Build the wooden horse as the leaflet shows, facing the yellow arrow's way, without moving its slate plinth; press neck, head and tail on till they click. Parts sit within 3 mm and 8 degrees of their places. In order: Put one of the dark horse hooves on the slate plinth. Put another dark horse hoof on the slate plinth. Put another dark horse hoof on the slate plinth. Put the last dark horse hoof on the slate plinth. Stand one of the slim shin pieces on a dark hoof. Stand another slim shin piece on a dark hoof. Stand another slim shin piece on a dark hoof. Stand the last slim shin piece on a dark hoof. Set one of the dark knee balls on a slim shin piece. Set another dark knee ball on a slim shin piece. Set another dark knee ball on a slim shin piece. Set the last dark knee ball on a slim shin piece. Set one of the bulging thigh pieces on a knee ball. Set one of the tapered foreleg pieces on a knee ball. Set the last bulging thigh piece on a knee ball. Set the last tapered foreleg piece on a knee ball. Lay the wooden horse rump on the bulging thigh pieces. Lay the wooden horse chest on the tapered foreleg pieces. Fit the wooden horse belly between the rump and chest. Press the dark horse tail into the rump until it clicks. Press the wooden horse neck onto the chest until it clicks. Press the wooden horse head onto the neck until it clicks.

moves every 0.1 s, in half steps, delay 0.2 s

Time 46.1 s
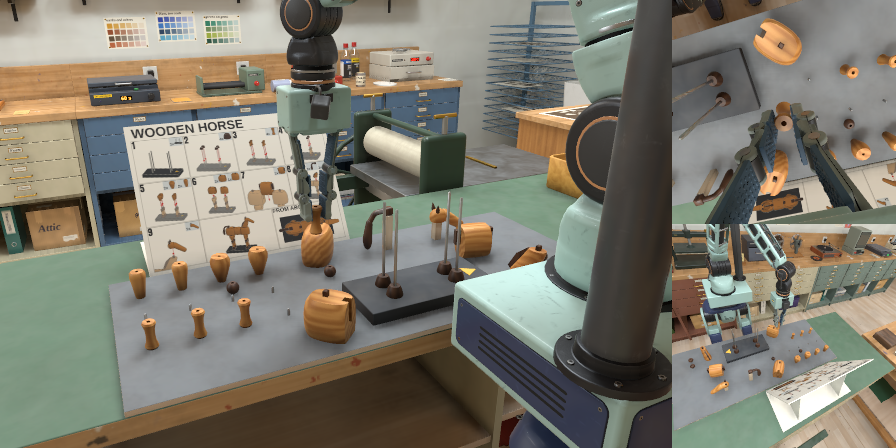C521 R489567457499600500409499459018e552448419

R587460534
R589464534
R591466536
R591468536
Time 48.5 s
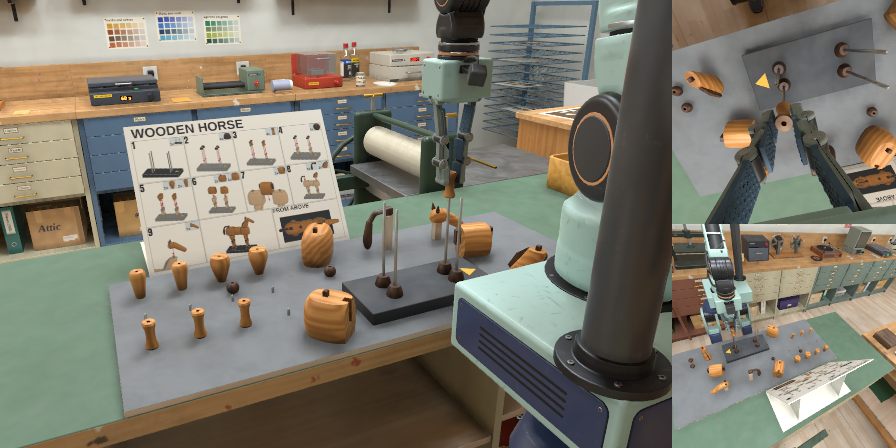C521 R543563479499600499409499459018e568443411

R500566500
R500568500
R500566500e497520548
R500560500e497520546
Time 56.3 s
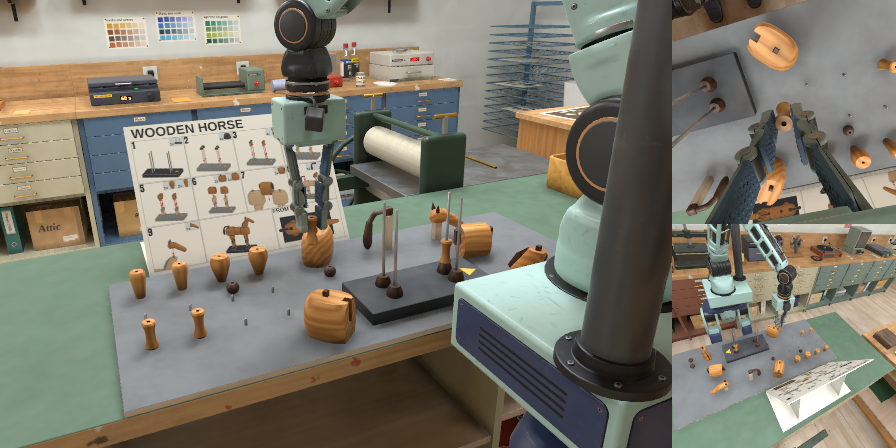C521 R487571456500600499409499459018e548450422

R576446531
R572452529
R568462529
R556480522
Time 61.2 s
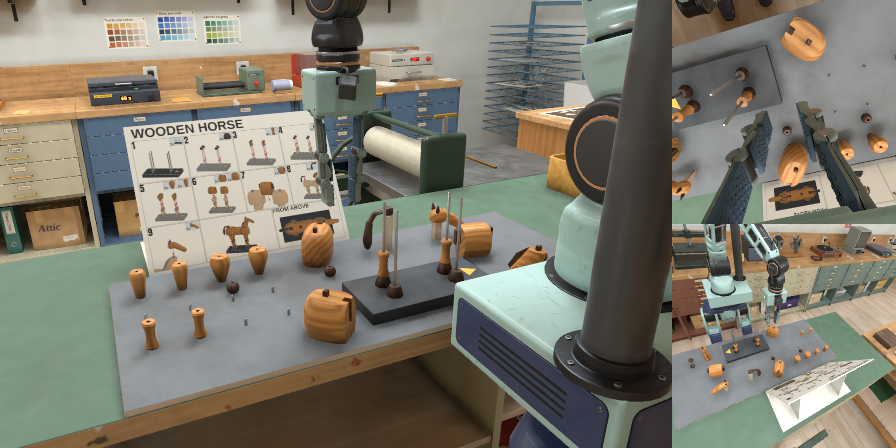C521 R492565458501600500409501459033e552448419

R413538464
R413538464
R411540464
R411540464
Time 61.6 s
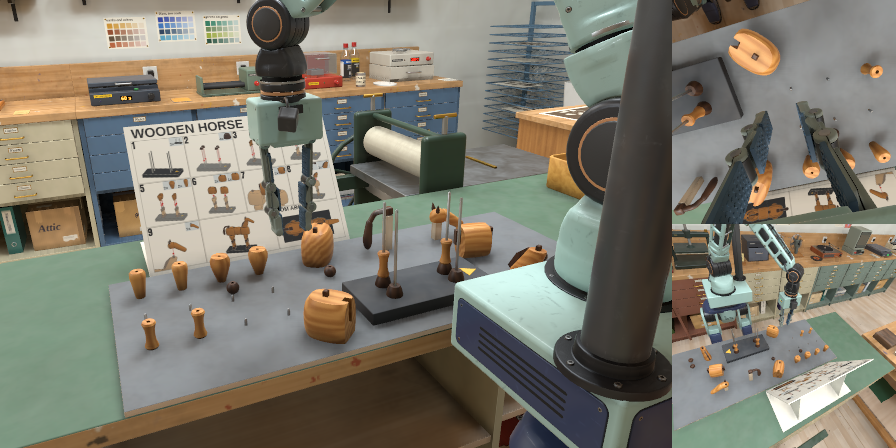C521 R473574449502600500409501459033e538455425

R413540464
R413540466500498504500
R424542469
R440542476500500502500
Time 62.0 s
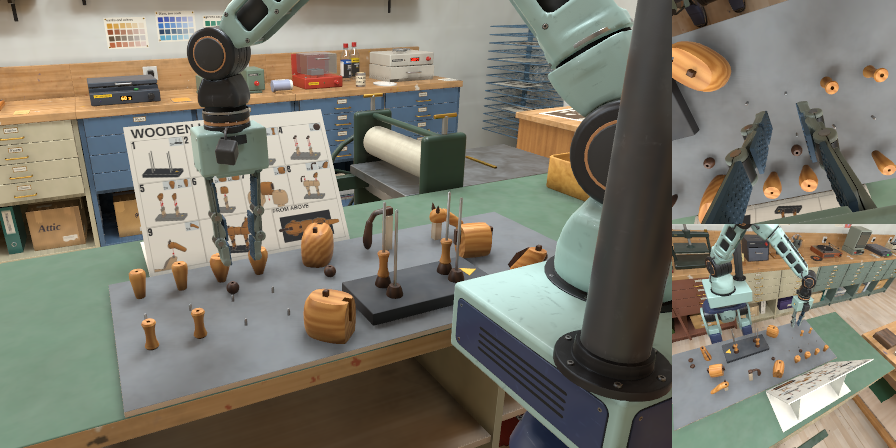C521 R456581443502600499409501459033e527462427

R463538487
R479532491e481522509
R494516496
hold
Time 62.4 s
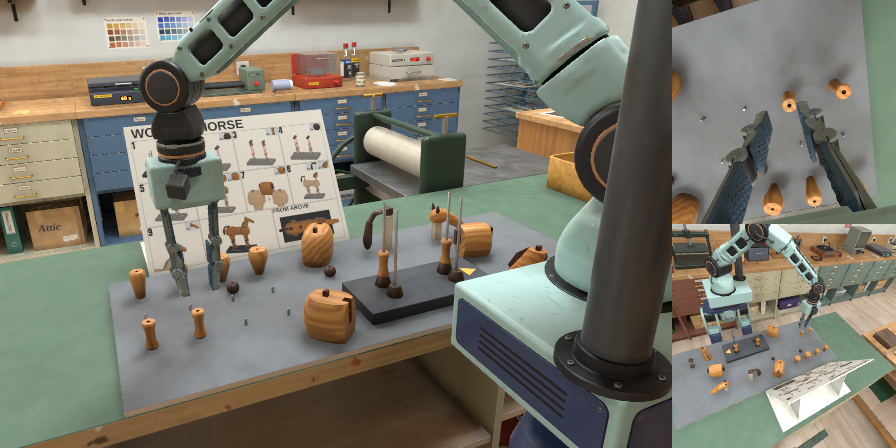C521 R443591437501600499409501459033e514473428

hold
R500500502
R500504502
R500520502
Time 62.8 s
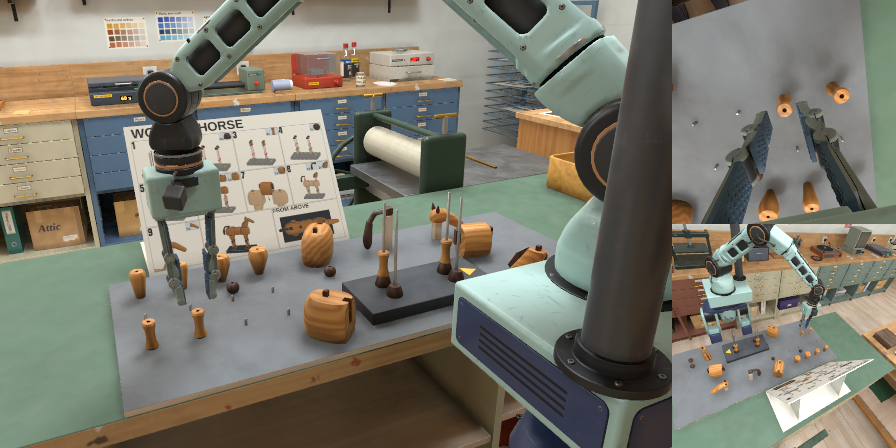C521 R442592437500600500409500459033e514473428

R500536500
R500542500
R498534500
R500524500
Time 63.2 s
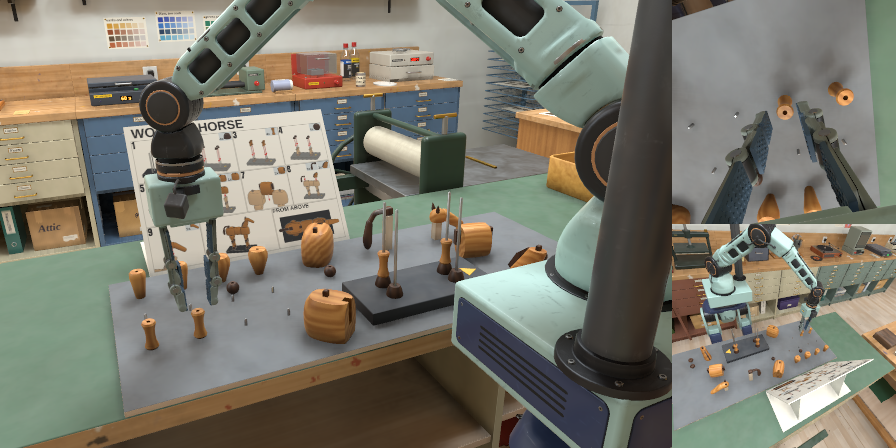C521 R442597437501600499409500459033e512475429

R500516500
R500508500
hold
R500500500
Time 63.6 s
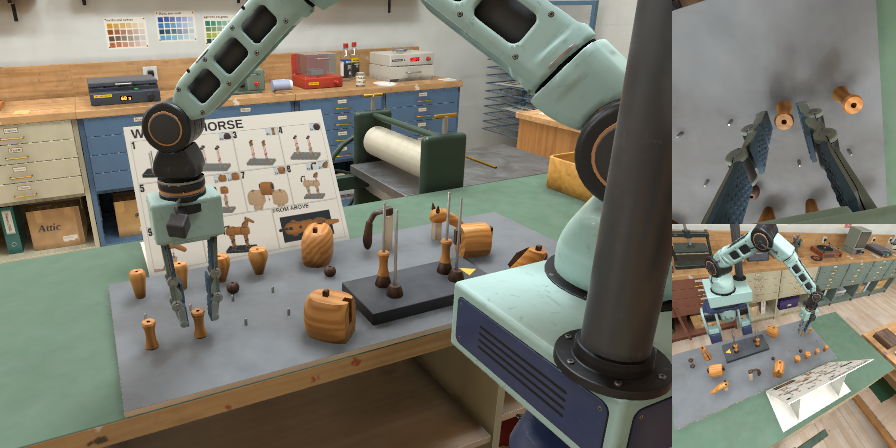C521 R442602437500600499409500459033e510478429

hold
R500500500500500500480
hold
hold
hold
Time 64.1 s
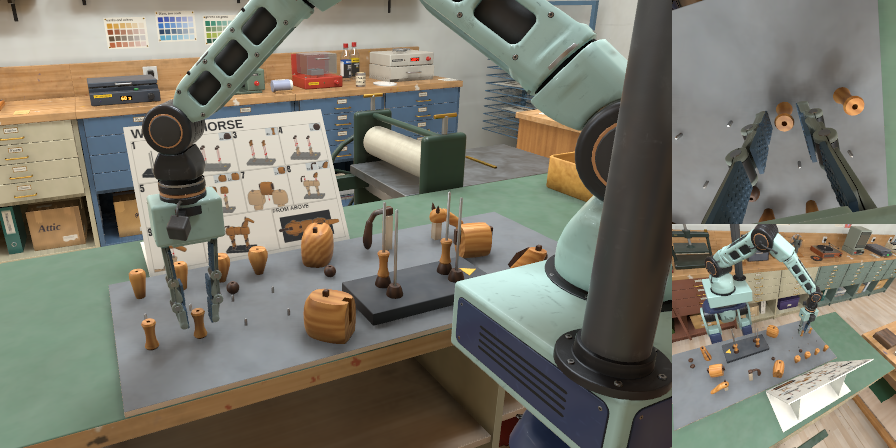C521 R442603437500600500409500459032e510478429

hold
hold
R500496500
R500472500500500500490
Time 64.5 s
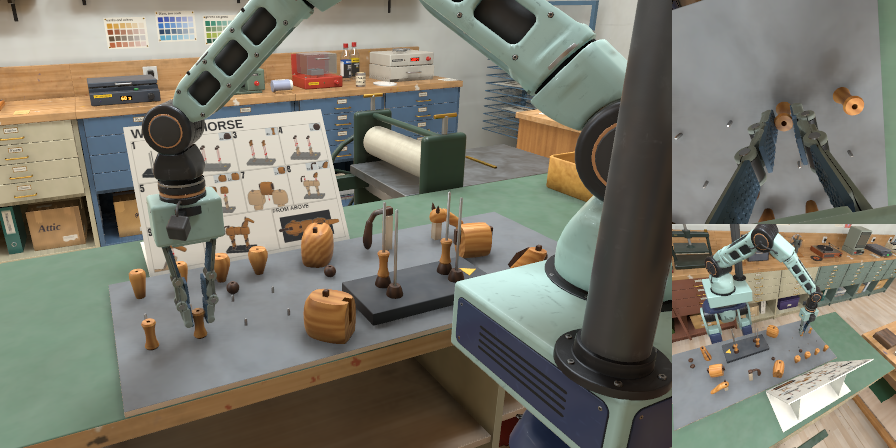C521 R442603437500600499409500459019e510478429

R504446502
R523424506
R543418513
R566424521498500500500
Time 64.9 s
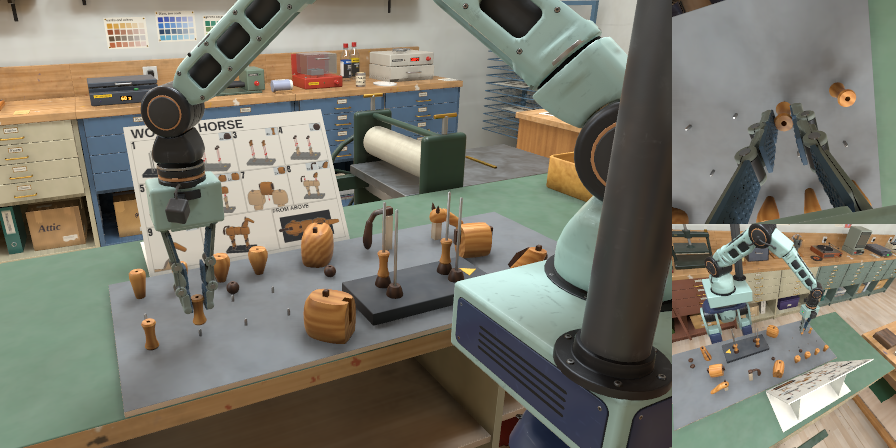C521 R443595437500600500409500459019e513474428

R580440526
R590450530
R592458529
R595460531
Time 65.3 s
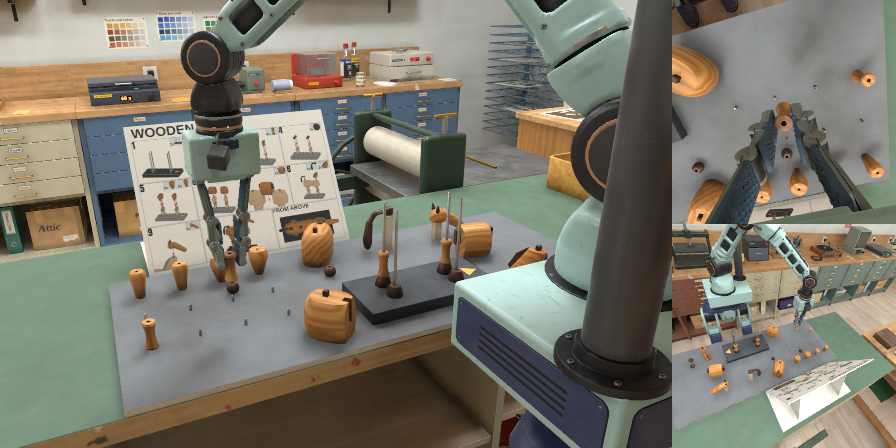C521 R458580442499600499409499459018e527461427

R596460531
R596462529
R594462529
R593462531
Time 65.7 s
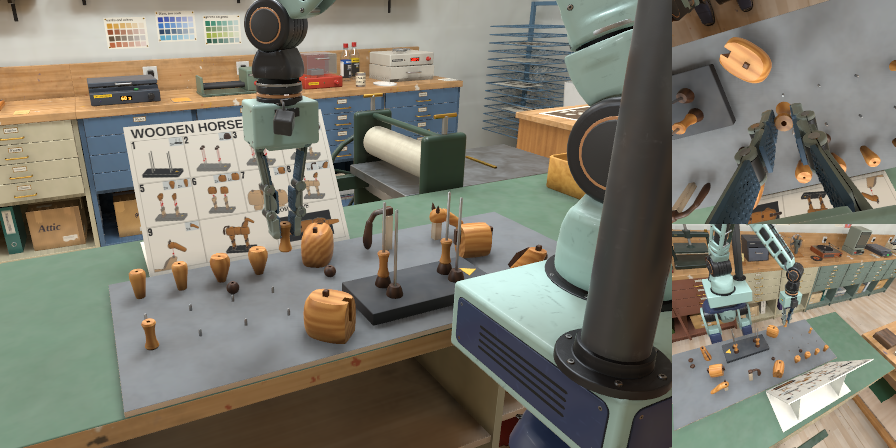C521 R478571449499600499409499458018e543451422

R593462531
R595460531
R596460531
R594462529
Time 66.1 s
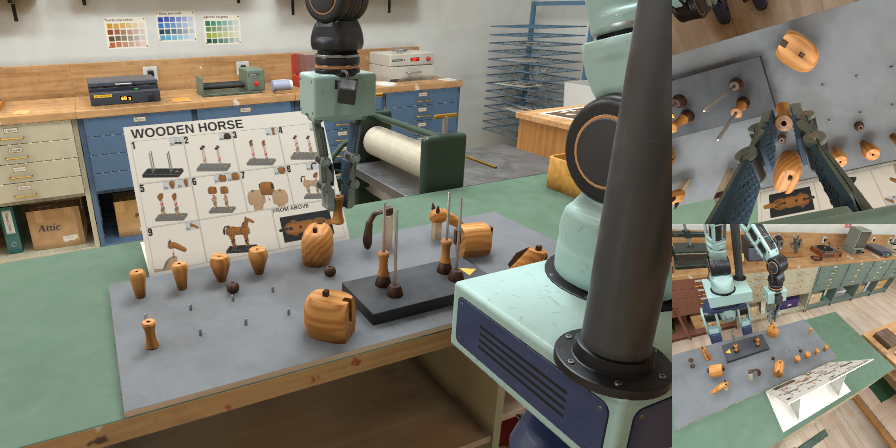C521 R498562456499600499409499458018e557445414

R595462531
R595462531
R596464531
R598474531
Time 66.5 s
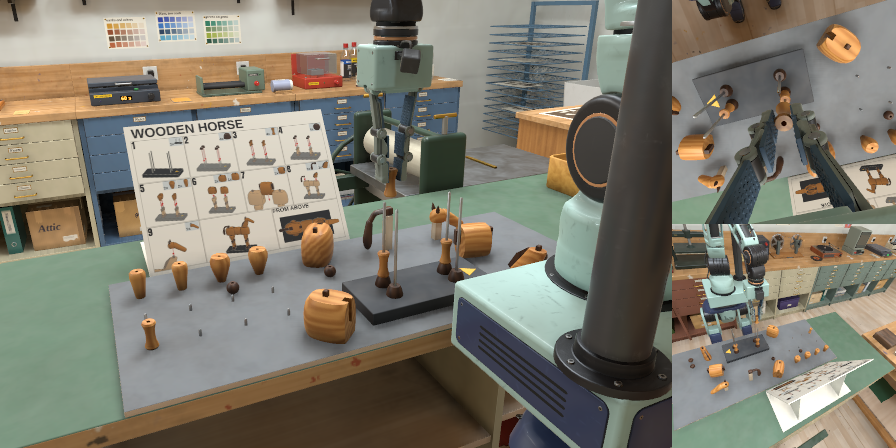C521 R521553463499600499409498458018e566441400

R596486531
R582510526
R564532521
R537540513
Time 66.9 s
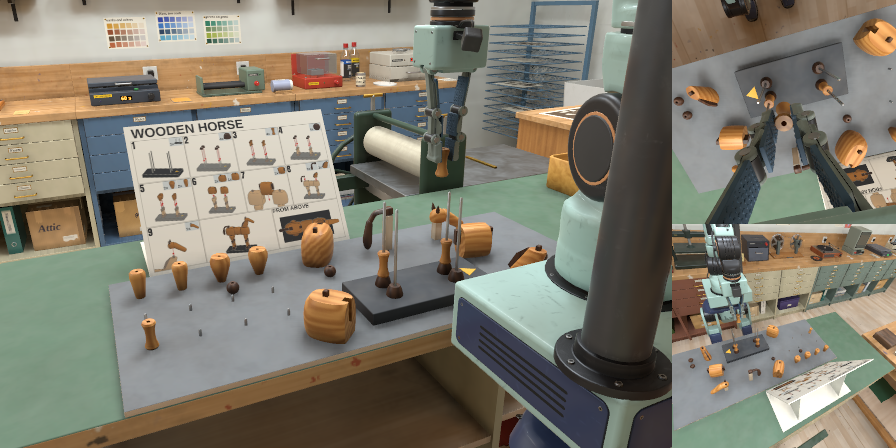C521 R539549469498600499409498458018e569440396

R515534507
R504520500
hold
R498500500
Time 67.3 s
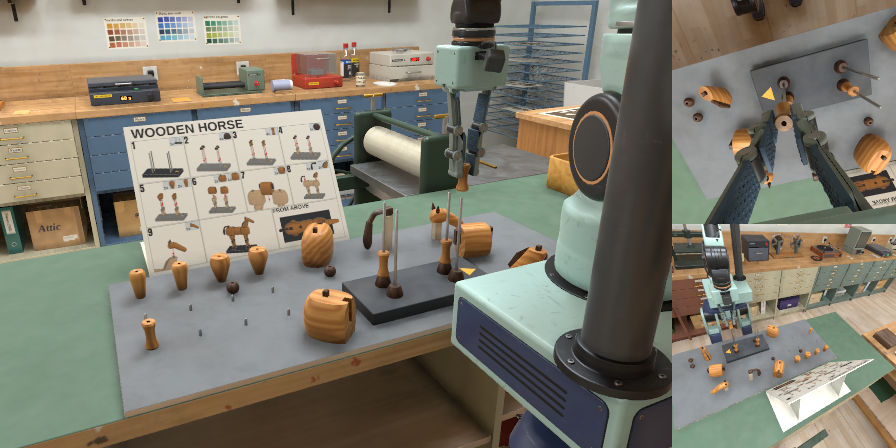C521 R547557471499600499409499458018e569441401

hold
hold
R500500500
R500502500
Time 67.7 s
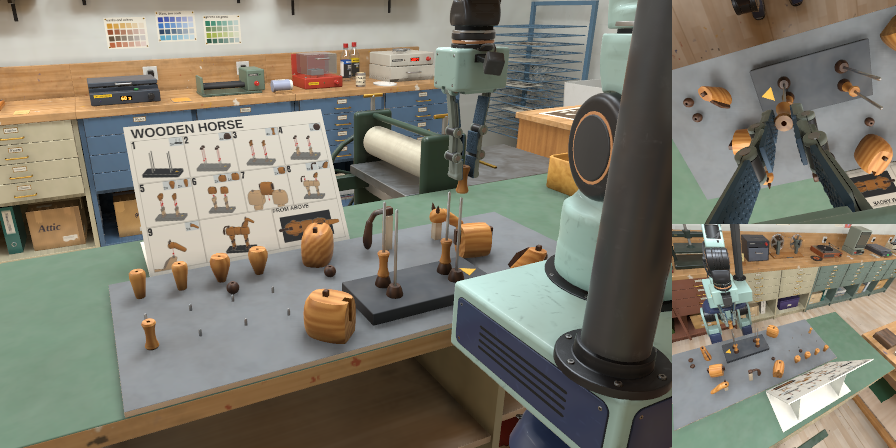C521 R546557471499600499409499458018e569441401

R500508498
R500514498
R500516498
R500518500
R500524500
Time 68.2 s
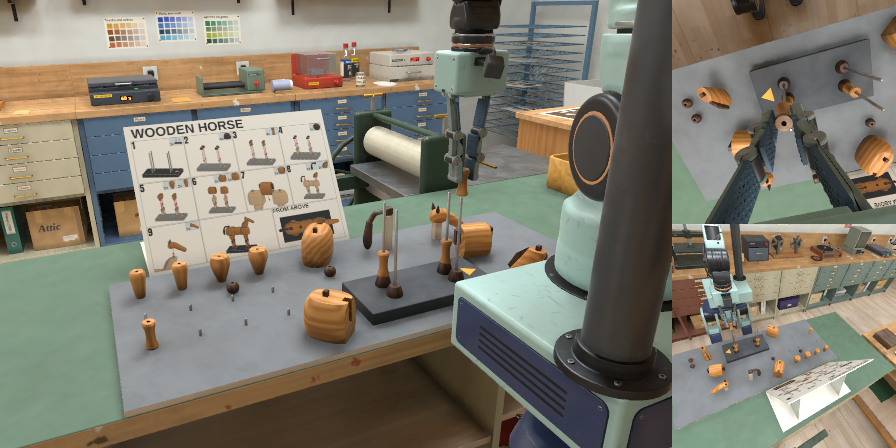C521 R546559471499600499409499458018e569441402

R500534500
R500544500502500500500
R500556500
R500564500
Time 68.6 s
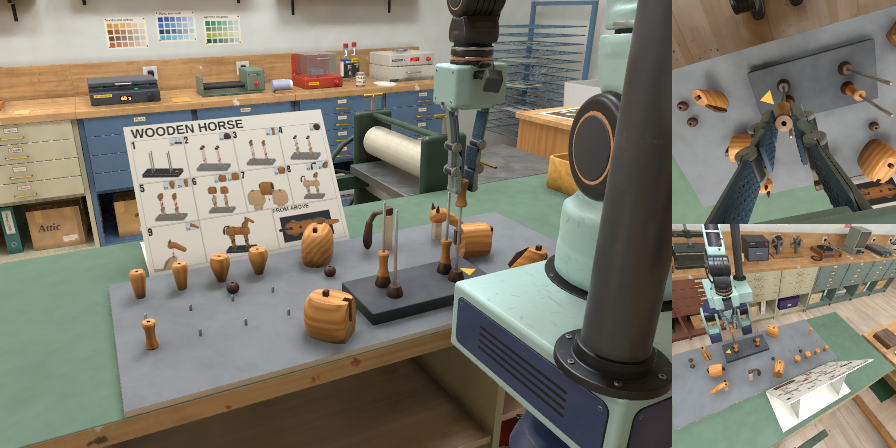C521 R546564471499600499409499458018e569441405

R500568500
R500568500e500518556
R500562500
R500556500
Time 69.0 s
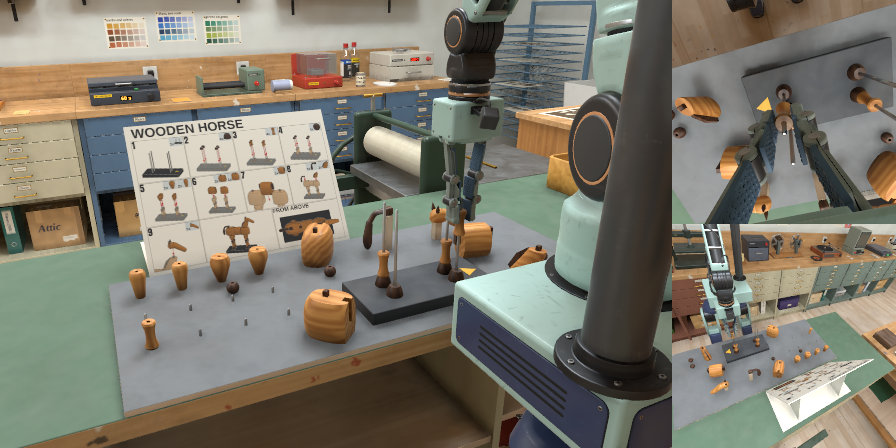C521 R546578471500600499409499458018e567444415

R500544500
R500530500
R500520500
R500512500
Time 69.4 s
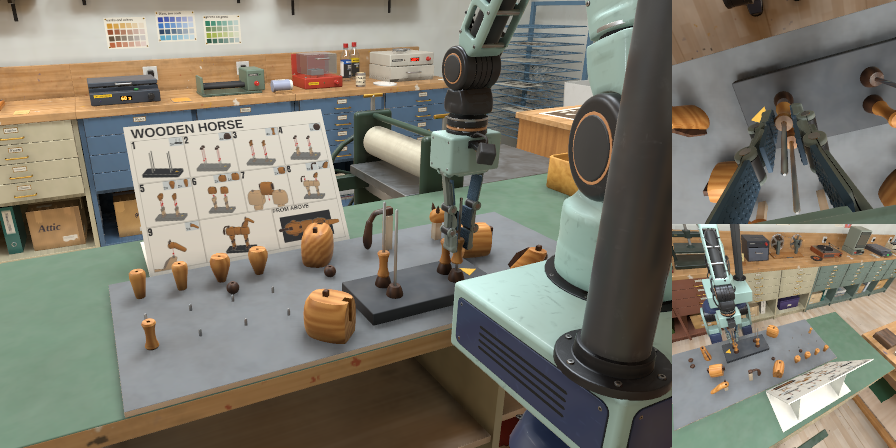C521 R546591471500600499409499459018e567448427

hold
R500502500
hold
hold
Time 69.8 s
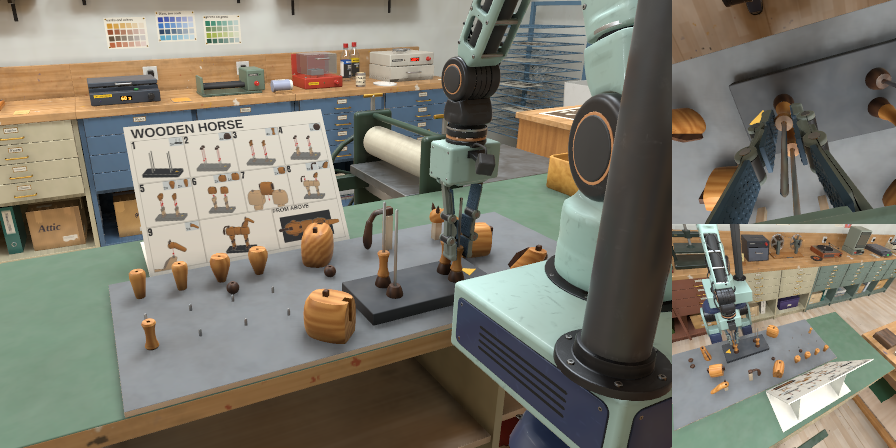C521 R546593471500600500409500459018e566449428

R500500500
hold
hold
hold
R500500500500500500514
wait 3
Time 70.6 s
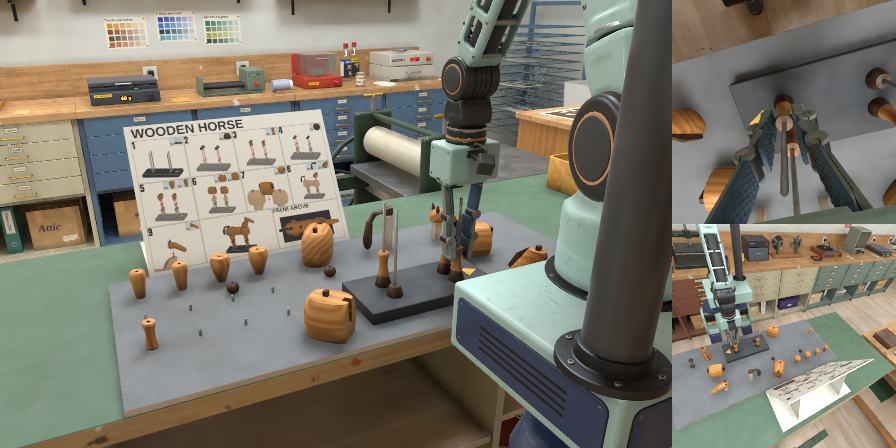C521 R546593471500600500409500459031e566449428

R500490500
R500466500
R500438500
R500416500
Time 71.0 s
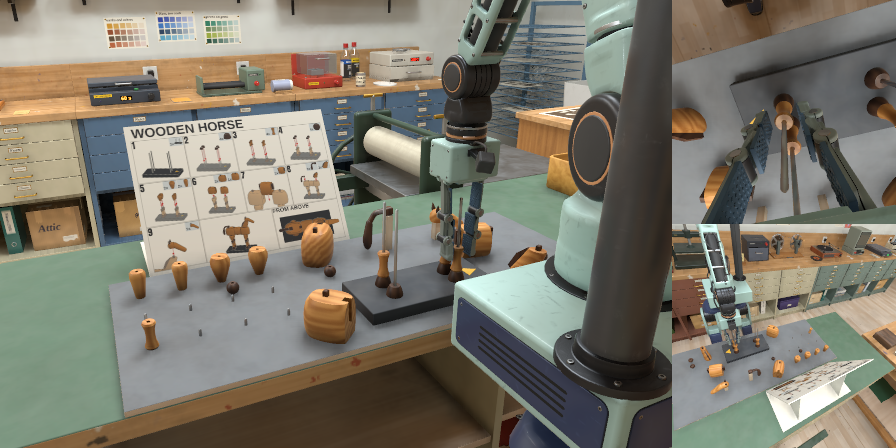C521 R546591471500600500409499459033e566449428

R498402500
R496396498
R483402493
R457416487
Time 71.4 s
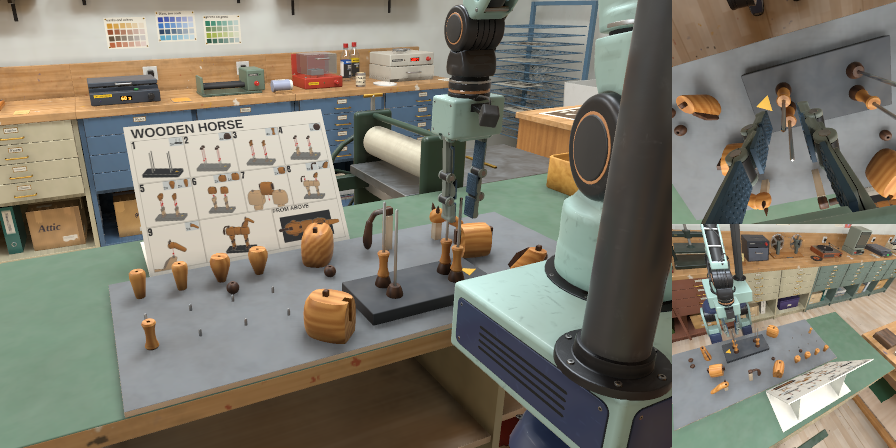C521 R546572471499600500409500458033e569443413

R430438479
R412464472
R403486467
R401504467
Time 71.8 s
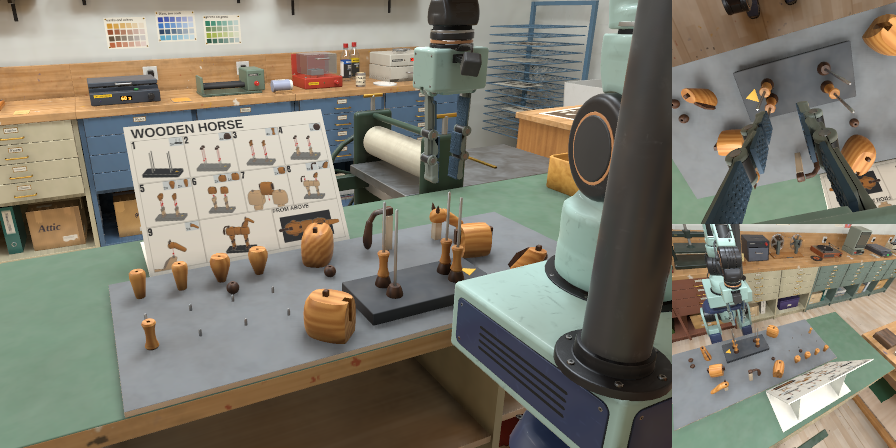C521 R535556467500600500409500458033e569441400

R403516467
R401522467
R401528467
R402530469
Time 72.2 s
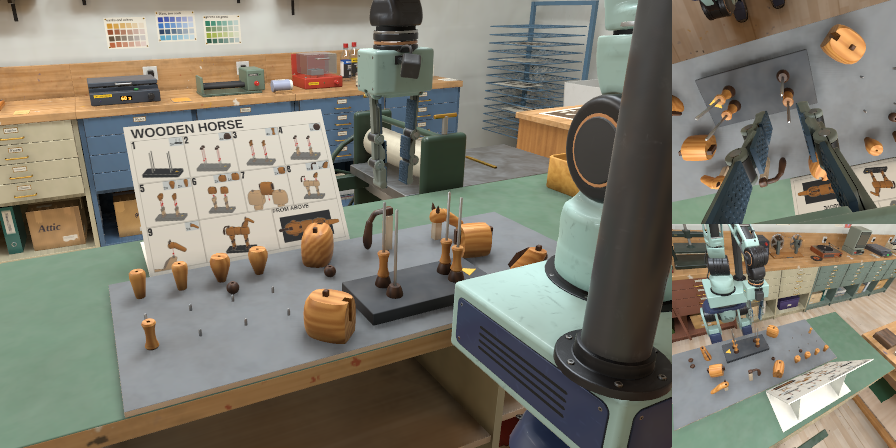C521 R514557460500600500409500458033e565441403

R404532469
R405532469
R405534467
R405534467
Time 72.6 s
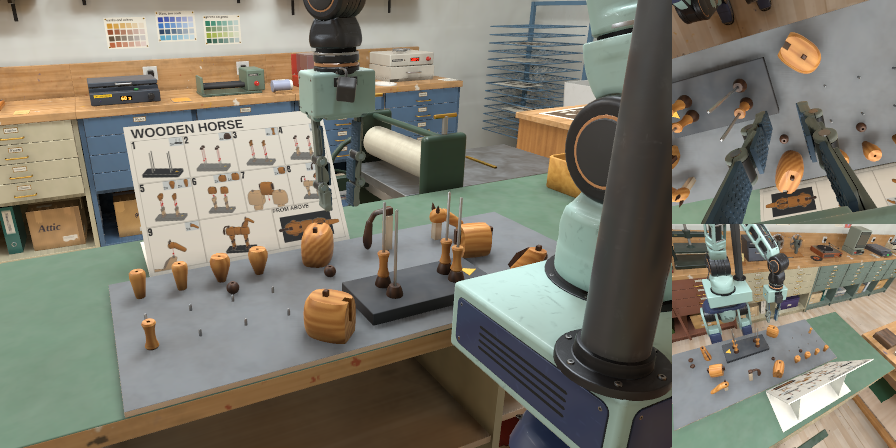C521 R494564453501600499409500459033e557445413

R405532469
R405532469
R405534469
R405534469
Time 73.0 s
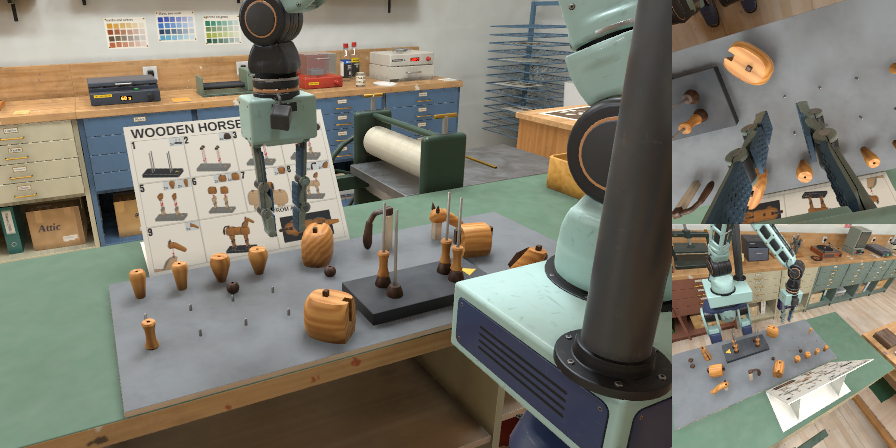C521 R473571446501600499409501459033e544451422

R407532469e433546519
R407532469e433550513
R408532471
R405534469
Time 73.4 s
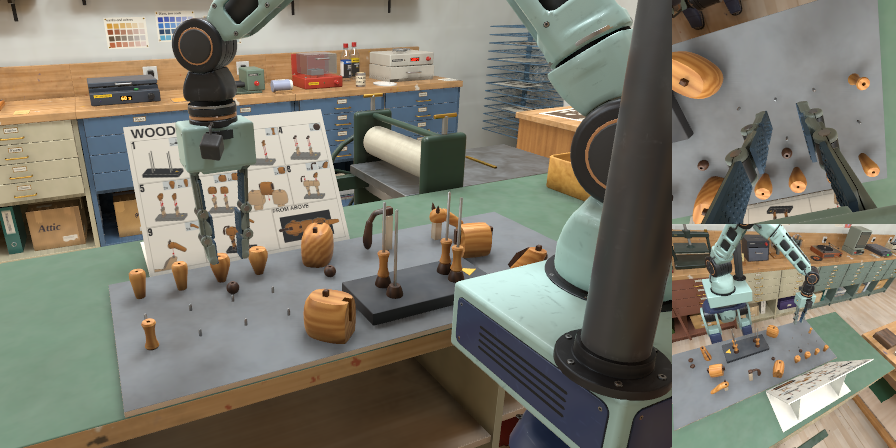C521 R453578438501600499409501459033e528461426

R410534472500500502500
R422538474
R440538480
R465534488
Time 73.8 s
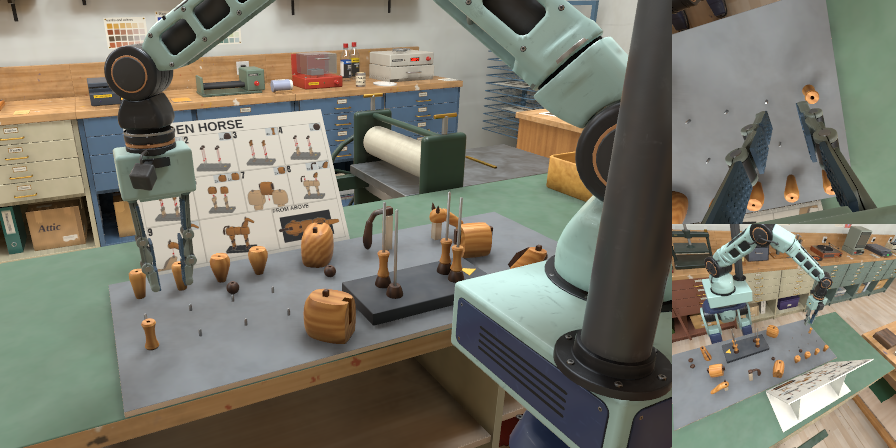C521 R433586432501600499409501459033e512474426

R484526495
R494514498
hold
R500500502
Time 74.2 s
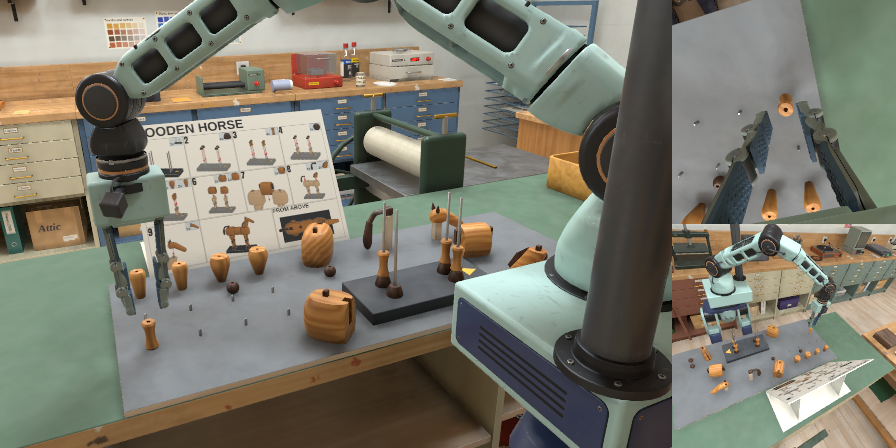C521 R426592429501600499409500459033e504482424

hold
R500508502
R502526500
R500540500
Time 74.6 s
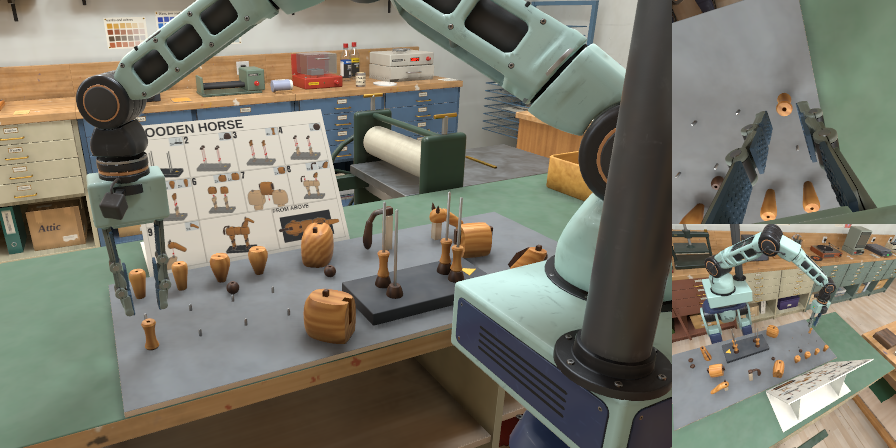C521 R426593429500600499409500459033e504482424

R498538500
R500532500
R500522500
R500514500
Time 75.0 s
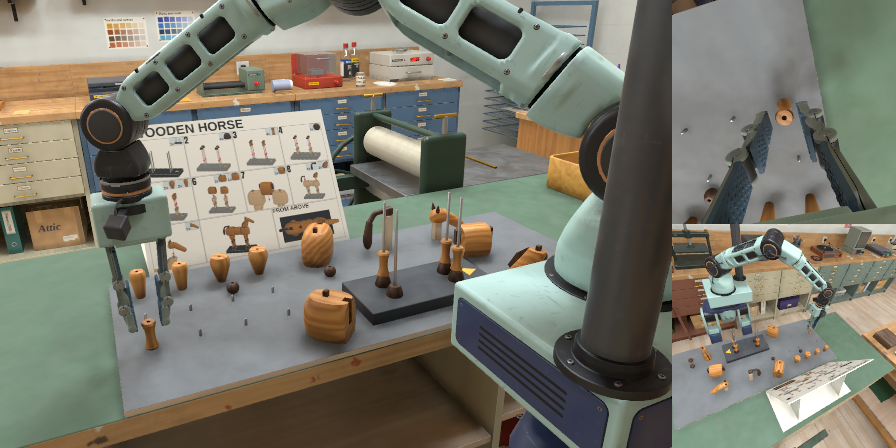C521 R426600430501600499409500459033e502486425

hold
hold
hold
R500500500500500500480
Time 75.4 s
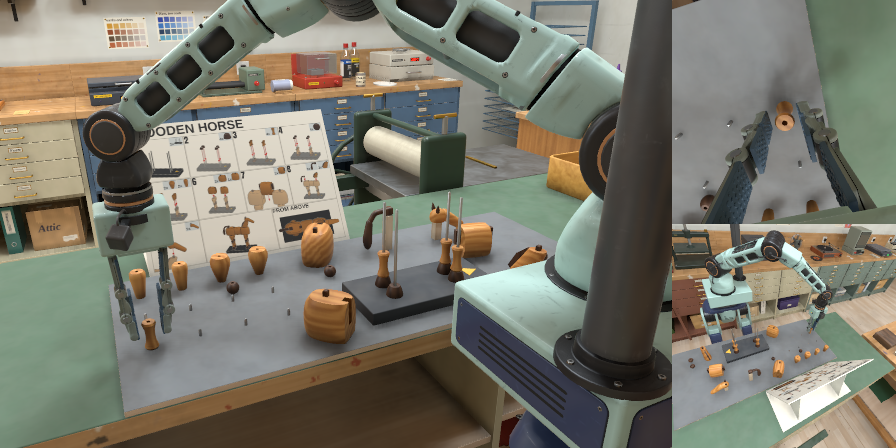C521 R426603430500600499409500459033e501487425

hold
hold
hold
hold
hold
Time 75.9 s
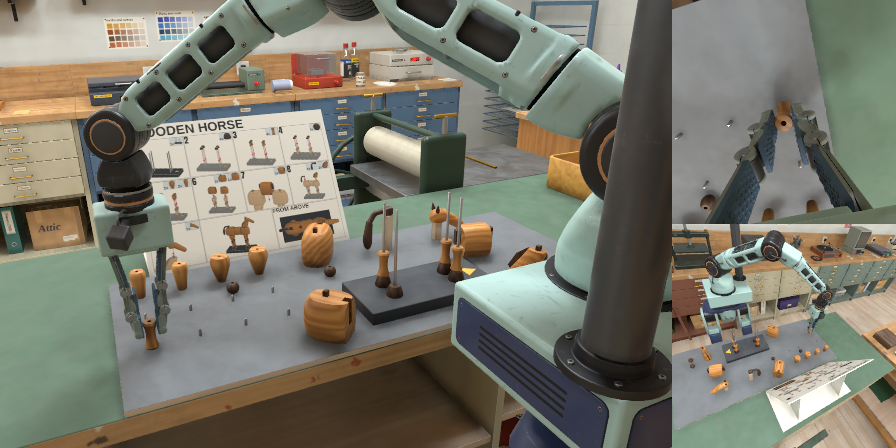C521 R426603430500600499409500459019e501487425

R500490500
R500464500500500500490
R512440503
R541430513
R570434521e565430515
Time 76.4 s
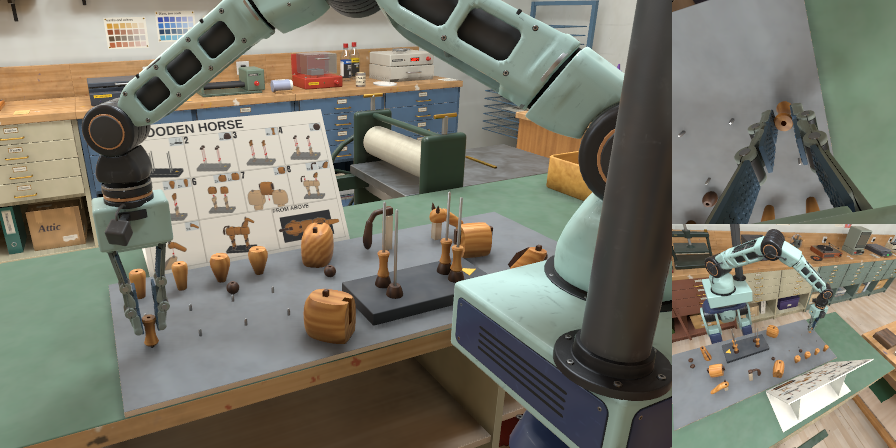C521 R426600430500600499409500459019e502486425

R588446526
R596454529
R598458529
R596460529
